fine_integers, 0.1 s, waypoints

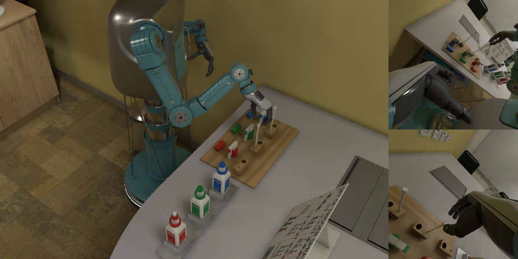R 494 -240 211, 0 0 -100, 89 -46 0, 26, tips 15 26 124, 21 67 126, 4 68 125. L 190 133 183, -32 -92 -22, -80 14 58, 96, tips 15 12 123, 21 -106 124, 4 -106 125. Base. Camera 428 -1448 1281, -12 71 -69, 99 16 -1
49378,-24004,21136,26856,16265,47,2601,1531,2639,12429,2131,6713,12561,415,6766,12542,19021,13275,18321,14607,-10776,4290,9600,1520,1198,12310,2117,-10568,12423,409,-10622,12529,0,0,0

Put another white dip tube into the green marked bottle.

49358,-23943,21043,26859,16292,99,2599,1549,2658,12439,2126,6650,12563,418,6773,12539,19052,13264,18287,14483,-10808,4377,9600,1520,1198,12310,2117,-10568,12423,409,-10622,12529,-2,3,0
